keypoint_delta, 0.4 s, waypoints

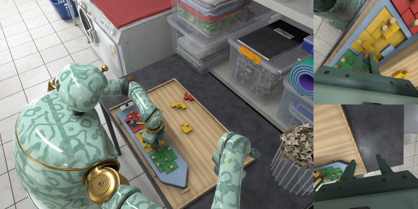R 178 849 400, -1 100 0, 46 0 -89, 60. L -74 958 626, 0 100 0, 48 0 88, 16. Base. Camera 1014, -5 74 67, 100 7 0

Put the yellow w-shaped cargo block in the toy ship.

R500500500 L500496500505500508496500491 B500500500
